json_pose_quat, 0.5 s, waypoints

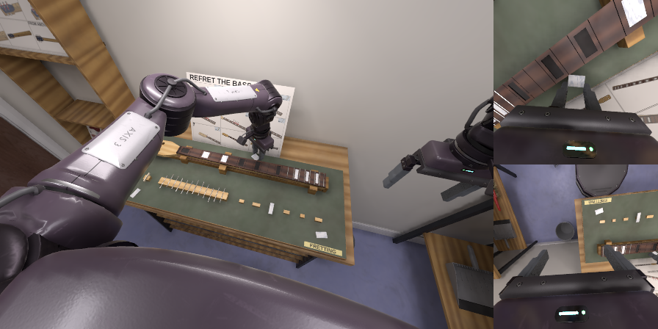R 420 -293 304, 0 0 -100, 0 100 0, 110. L 607 104 65, 0 0 -100, 62 79 0, 30. Base. Head 16 54. Camera 127 18 677, 56 16 -82, 27 -96 0
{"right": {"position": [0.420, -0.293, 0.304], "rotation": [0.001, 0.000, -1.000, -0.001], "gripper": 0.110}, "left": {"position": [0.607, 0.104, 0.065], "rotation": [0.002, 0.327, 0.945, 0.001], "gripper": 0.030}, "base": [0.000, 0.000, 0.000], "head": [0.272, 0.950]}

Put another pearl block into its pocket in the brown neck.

{"left": {"position": [0.600, 0.147, 0.086], "rotation": [-0.002, 0.278, 0.961, 0.001], "gripper": 0.000}}
